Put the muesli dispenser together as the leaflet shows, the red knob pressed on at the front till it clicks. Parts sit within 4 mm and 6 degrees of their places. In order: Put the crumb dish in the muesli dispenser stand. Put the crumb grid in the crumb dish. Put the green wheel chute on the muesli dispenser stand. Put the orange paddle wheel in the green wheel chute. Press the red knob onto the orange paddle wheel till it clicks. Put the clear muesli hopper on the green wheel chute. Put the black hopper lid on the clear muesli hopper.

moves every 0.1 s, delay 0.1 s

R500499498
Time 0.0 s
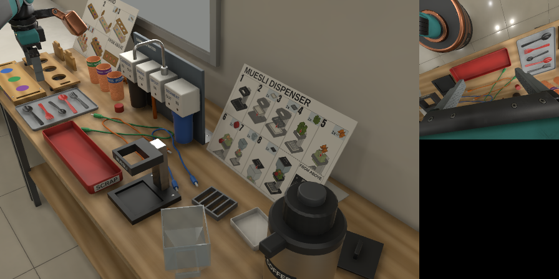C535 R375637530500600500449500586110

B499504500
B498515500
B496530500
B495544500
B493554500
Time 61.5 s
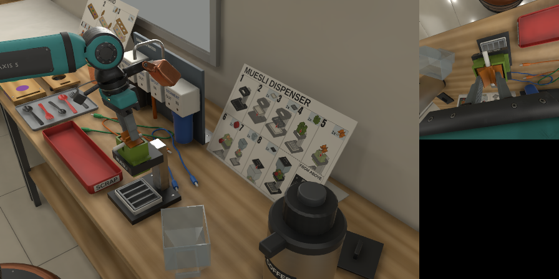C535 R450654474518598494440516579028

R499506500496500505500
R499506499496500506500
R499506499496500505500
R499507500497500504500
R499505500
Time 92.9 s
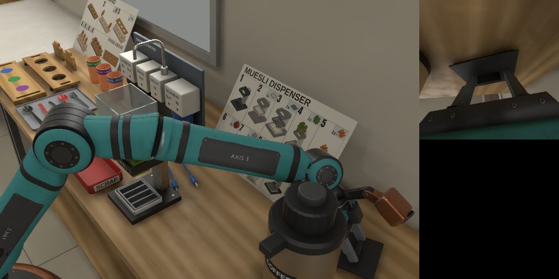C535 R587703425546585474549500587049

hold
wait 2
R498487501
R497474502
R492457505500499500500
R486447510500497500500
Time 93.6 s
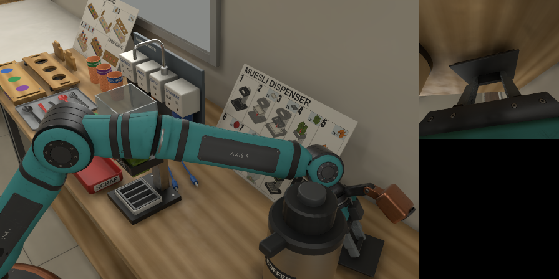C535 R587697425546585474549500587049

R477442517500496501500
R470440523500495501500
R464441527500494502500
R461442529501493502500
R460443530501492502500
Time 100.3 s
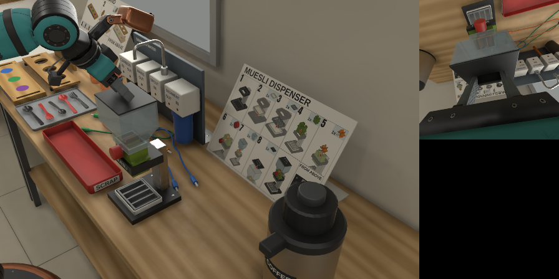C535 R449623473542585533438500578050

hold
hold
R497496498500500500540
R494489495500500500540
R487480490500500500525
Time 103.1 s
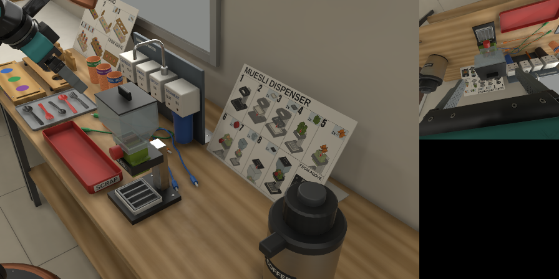C535 R426604455542585533438500578110

hold
hold
hold
hold
hold
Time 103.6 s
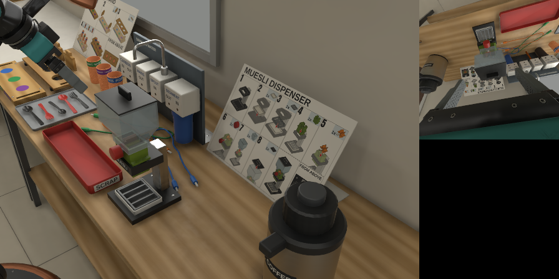C535 R426604455542585533438500578110

done
